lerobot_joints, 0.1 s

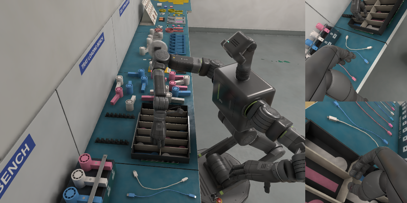R joints 109 23 -110 101 89 -39 13, 469 41 840, -1 -4 -100, 39 92 -4, 10, tips 15 33 124, 23 58 124, 7 60 125, -10 40 66, -21 39 59. L joints 114 107 -71 112 125 -94 -36, 275 440 1030, 0 0 -100, -62 78 -1, 96, tips 15 12 123, 21 -106 124, 4 -106 125, -13 -107 122, -28 -104 102. Torso joints 198. Base. Camera 727 725 1736, -23 -74 -64, -96 29 0
{"right_j1.pos": 109.1, "right_j2.pos": 22.6, "right_j3.pos": -109.5, "right_j4.pos": 101.2, "right_j5.pos": 89.4, "right_j6.pos": -39.2, "right_j7.pos": 13.2, "right_grip.pos": 11, "right_thumb_x.pos": 14.9, "right_thumb_y.pos": 33.5, "right_thumb_z.pos": 124.5, "right_index_x.pos": 23.2, "right_index_y.pos": 58.2, "right_index_z.pos": 124.4, "right_middle_x.pos": 6.6, "right_middle_y.pos": 59.8, "right_middle_z.pos": 124.6, "right_ring_x.pos": -9.7, "right_ring_y.pos": 40.0, "right_ring_z.pos": 66.0, "right_little_x.pos": -21.1, "right_little_y.pos": 39.4, "right_little_z.pos": 59.3, "left_j1.pos": 113.7, "left_j2.pos": 107.4, "left_j3.pos": -70.6, "left_j4.pos": 112.4, "left_j5.pos": 124.7, "left_j6.pos": -94.5, "left_j7.pos": -35.9, "left_grip.pos": 100, "left_thumb_x.pos": 15.0, "left_thumb_y.pos": 12.0, "left_thumb_z.pos": 123.1, "left_index_x.pos": 21.1, "left_index_y.pos": -105.7, "left_index_z.pos": 124.2, "left_middle_x.pos": 4.0, "left_middle_y.pos": -106.2, "left_middle_z.pos": 125.3, "left_ring_x.pos": -12.5, "left_ring_y.pos": -106.9, "left_ring_z.pos": 121.5, "left_little_x.pos": -28.1, "left_little_y.pos": -104.4, "left_little_z.pos": 102.2, "t1.pos": 198.4, "forward.pos": 0.0, "left.pos": 0.0, "turn_left.pos": 0.0}

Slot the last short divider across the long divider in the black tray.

{"right_j1.pos": 110.0, "right_j2.pos": 23.0, "right_j3.pos": -108.7, "right_j4.pos": 101.6, "right_j5.pos": 90.9, "right_j6.pos": -40.9, "right_j7.pos": 12.4, "right_grip.pos": 45, "right_thumb_x.pos": 14.9, "right_thumb_y.pos": 16.5, "right_thumb_z.pos": 123.5, "right_index_x.pos": 24.2, "right_index_y.pos": 81.7, "right_index_z.pos": 124.9, "right_middle_x.pos": 6.6, "right_middle_y.pos": 78.3, "right_middle_z.pos": 125.2, "right_ring_x.pos": -9.7, "right_ring_y.pos": 40.0, "right_ring_z.pos": 66.1, "right_little_x.pos": -20.8, "right_little_y.pos": 39.4, "right_little_z.pos": 59.3, "left_j1.pos": 113.7, "left_j2.pos": 107.4, "left_j3.pos": -70.4, "left_j4.pos": 112.4, "left_j5.pos": 124.8, "left_j6.pos": -94.6, "left_j7.pos": -35.8, "left_grip.pos": 100, "left_thumb_x.pos": 15.0, "left_thumb_y.pos": 12.0, "left_thumb_z.pos": 123.1, "left_index_x.pos": 21.1, "left_index_y.pos": -105.7, "left_index_z.pos": 124.2, "left_middle_x.pos": 4.0, "left_middle_y.pos": -106.2, "left_middle_z.pos": 125.3, "left_ring_x.pos": -12.6, "left_ring_y.pos": -106.9, "left_ring_z.pos": 121.5, "left_little_x.pos": -28.2, "left_little_y.pos": -104.4, "left_little_z.pos": 102.2, "t1.pos": 197.9, "forward.pos": 0.0, "left.pos": 0.0, "turn_left.pos": 0.0}
